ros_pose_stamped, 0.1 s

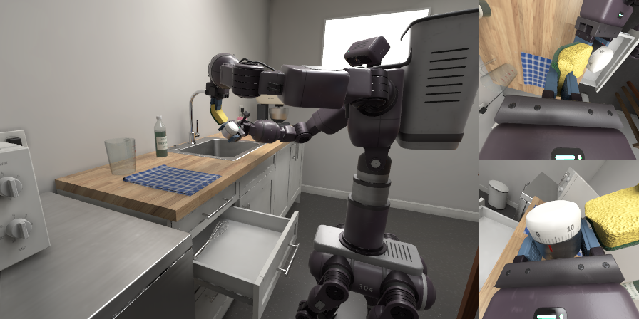R 651 135 457, 0 100 0, 70 0 71, 61. L 706 140 575, 18 -8 -98, -98 -2 -18, 10. Camera 110 1136 643, 41 -87 -26, -90 -43 1
right_pose: {position: {x: 0.6511, y: 0.1350, z: 0.4574}, orientation: {x: -0.271, y: -0.654, z: -0.654, w: 0.267}}
right_gripper: {position: 0.0608}
left_pose: {position: {x: 0.7056, y: 0.1396, z: 0.5750}, orientation: {x: -0.706, y: 0.701, z: -0.094, w: 0.036}}
left_gripper: {position: 0.0101}

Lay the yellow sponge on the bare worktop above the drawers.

right_pose: {position: {x: 0.6492, y: 0.1353, z: 0.4566}, orientation: {x: -0.269, y: -0.655, z: -0.654, w: 0.268}}
right_gripper: {position: 0.0510}
left_pose: {position: {x: 0.7193, y: 0.1436, z: 0.5800}, orientation: {x: -0.706, y: 0.700, z: -0.094, w: 0.040}}
left_gripper: {position: 0.0058}
